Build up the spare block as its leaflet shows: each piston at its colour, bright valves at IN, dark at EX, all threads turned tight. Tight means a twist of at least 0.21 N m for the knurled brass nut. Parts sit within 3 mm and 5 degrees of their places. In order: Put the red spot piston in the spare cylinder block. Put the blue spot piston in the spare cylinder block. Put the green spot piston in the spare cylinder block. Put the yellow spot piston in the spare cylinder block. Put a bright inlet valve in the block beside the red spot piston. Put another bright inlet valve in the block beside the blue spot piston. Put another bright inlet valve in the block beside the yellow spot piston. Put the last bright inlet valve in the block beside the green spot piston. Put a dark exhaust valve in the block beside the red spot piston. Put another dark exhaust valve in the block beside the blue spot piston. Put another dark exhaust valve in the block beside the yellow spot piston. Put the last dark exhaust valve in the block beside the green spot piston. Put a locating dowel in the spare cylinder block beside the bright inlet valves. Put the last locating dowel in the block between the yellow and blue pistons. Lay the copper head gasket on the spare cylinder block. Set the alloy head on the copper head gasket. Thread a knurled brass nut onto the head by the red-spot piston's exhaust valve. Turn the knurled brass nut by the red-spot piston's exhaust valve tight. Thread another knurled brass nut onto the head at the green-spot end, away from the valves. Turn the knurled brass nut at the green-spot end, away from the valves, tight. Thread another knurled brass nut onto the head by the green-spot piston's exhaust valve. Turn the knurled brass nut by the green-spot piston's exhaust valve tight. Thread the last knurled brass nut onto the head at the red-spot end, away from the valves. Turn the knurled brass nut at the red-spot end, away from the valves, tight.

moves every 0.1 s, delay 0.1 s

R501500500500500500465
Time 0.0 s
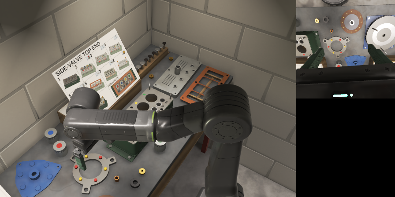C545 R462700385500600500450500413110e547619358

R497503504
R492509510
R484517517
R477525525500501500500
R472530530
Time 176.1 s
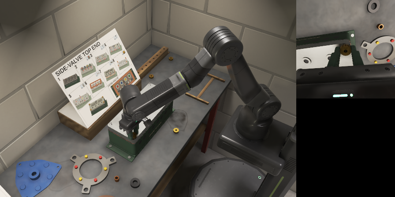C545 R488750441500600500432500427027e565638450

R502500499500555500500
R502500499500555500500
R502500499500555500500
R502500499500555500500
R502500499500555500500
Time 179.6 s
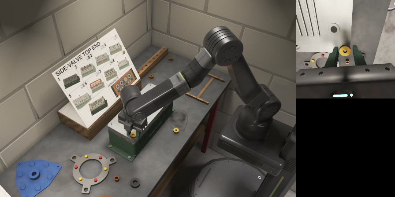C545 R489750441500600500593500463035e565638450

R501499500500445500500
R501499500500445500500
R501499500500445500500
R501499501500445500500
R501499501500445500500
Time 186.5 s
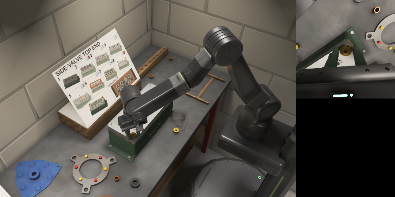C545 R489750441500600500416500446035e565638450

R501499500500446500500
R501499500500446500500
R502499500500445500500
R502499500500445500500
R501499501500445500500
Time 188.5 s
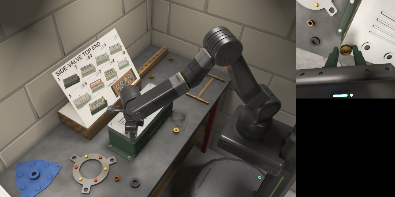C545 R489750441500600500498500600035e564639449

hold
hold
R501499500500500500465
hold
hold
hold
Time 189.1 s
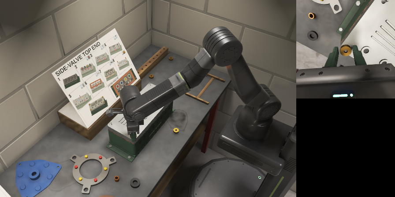C545 R489750441501600500488500599030e564639449

hold
hold
R502499500499512501500
R502499500499532501500
R502499500500546500500
R502499500500551500500
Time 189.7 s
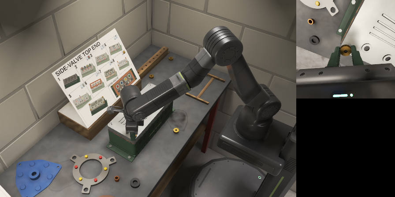C545 R489750441500600500511500599027e565638450

R502499500500551500500
R502499500500551500500
R502499500500552500500
R502500500500552500500
R502500500500551500500
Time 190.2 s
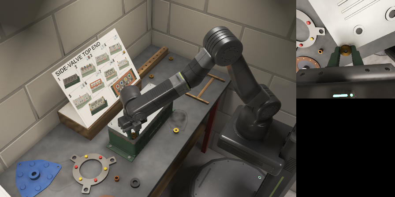C545 R489750441500600500588500547027e565638450

R502500500500551500500
R502500500500551500500
R502500500500551500500
R502500500500551500500
R502500500500552500500
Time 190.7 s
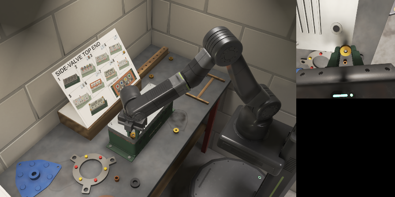C545 R489750441500600500588500453027e564639450

R502500500500552500500
R502500500500551500500
R502500500500551500500
R502500500500551500500
R502500500500551500500
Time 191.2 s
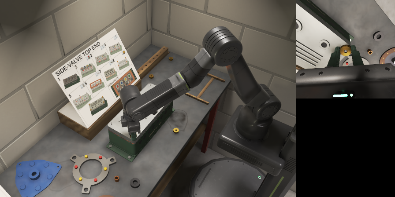C545 R489750441500600500510500401027e564639450

R502500500500551500500
R502500500500552500500
R502500500500552500500
R502500500500551500500
R502500500500551500500
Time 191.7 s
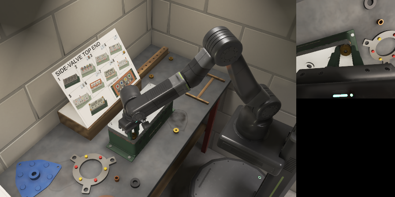C545 R489750441500600500423500436027e564639450

R502500500500551500500
R502500500500551500500
R502500500500551500500
R502500500500551500500
R502500500500552500500
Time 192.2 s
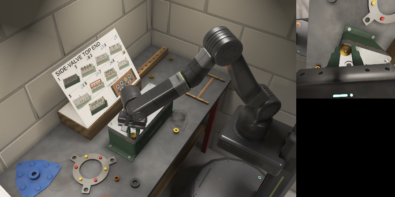C545 R489750441500600500404500527027e565638450

R502500500500552500500
R502500500500539500500
R502500500500519500500
hold
hold
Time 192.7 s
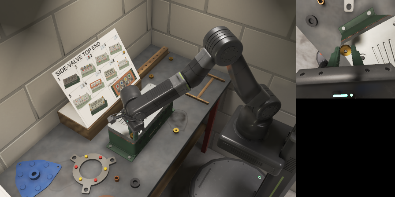C545 R489750441500600500449500586027e565638450

R502500500500499500510
R502500500500499500508
hold
hold
hold
hold
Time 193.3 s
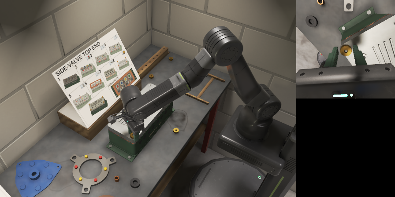C545 R489751441500600500449500586035e565638450

R501499500500496500500
R501499500500478500500
R501499501500459500500
R501499501500451500500
R501499500500449500500
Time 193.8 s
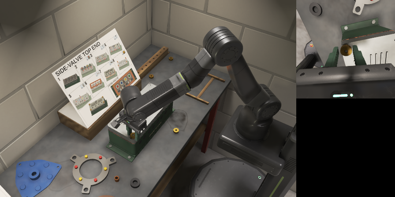C545 R489751441500600500418500558035e565638450

R501499500500449500500
R501499501500449500500
R501499501500449500500
R501499500500449500500
R501499500500449500500
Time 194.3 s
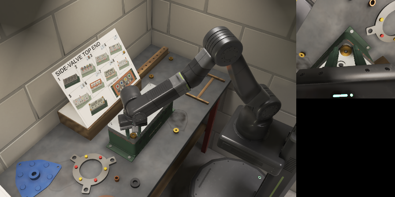C545 R489750441500600500406500465035e565638450

R501499500500448500500
R501499501500448500500
R501500501500449500500
R501500500500449500500
R501499500500449500500
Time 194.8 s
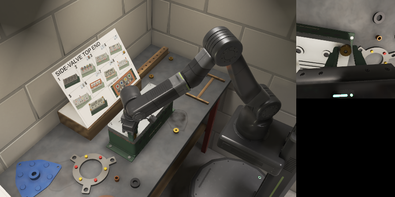C545 R489751441500600500477500403035e564639450

R501499500500449500500
R502499501500449500500
R502499501500449500500
R501499500500449500500
R501499500500449500500
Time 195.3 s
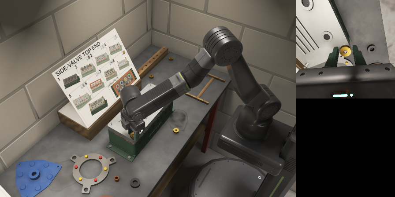C545 R489750441500600500568500427035e564639450

R501499500500449500500
R501499501500449500500
R501499501500448501500
R501499500500448501500
R501499500500449500500
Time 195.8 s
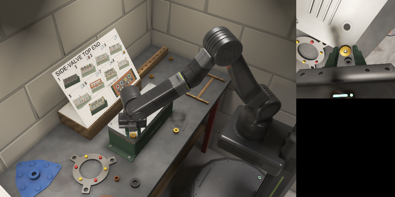C545 R489750441500600500599500516035e564639450

R501500500500449500500
R501500501500449500500
R502499501500449500500
R501499500500449500500
R501499500500449500500
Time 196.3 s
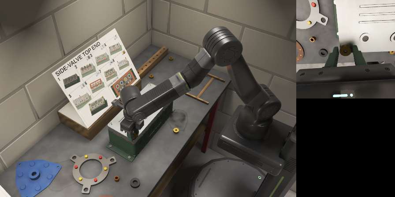C545 R489751441500600500543500590035e564639450

R501499500500452500500
R501499501500470500500
hold
hold
hold
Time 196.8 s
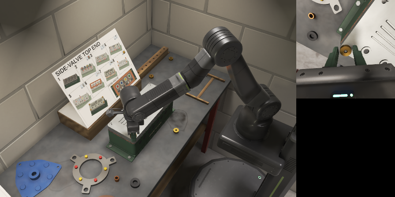C545 R489751441500600500488500599035e564639449

R502499500500500500465
hold
R501499500
hold
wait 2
R501499500499512501500
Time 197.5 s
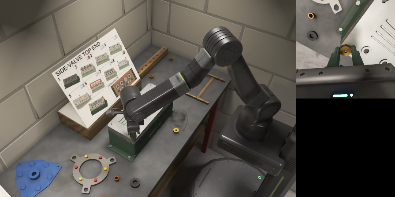C545 R489751441500600501488500599027e564639449

R501499500499533501500
R501499500500547500500
R501499500500552500500
R501499500500553500500
R501499500500552500500
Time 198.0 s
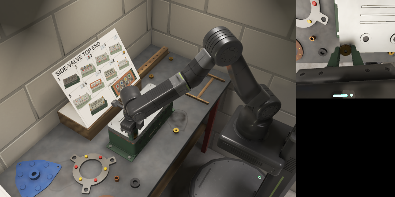C545 R489751441500600500557500582027e564639449

R501499501500552500500
R501499501500552500500
R501499501500552500500
R501499501500553500500
R502499501500553500500
